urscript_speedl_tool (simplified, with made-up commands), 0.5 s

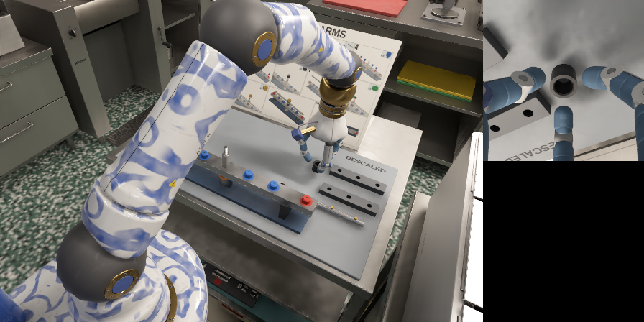R 212 555 601, 1 100 0, 2 0 100, 37, tips 0 -26 147, 23 13 147, -23 13 147. Base. Camera 598, 2 68 73, 100 -3 0

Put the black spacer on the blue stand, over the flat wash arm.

speedl(in_tool([0.001, 0.001, 0.025, 0.00, 0.00, 0.00]), a=5)
rq_move(247)
set_thumb([0.000, 0.024, -0.010])
set_index([-0.027, -0.016, -0.013])
set_middle([0.028, -0.016, -0.013])
set_base([0.000, 0.000, 0.000])
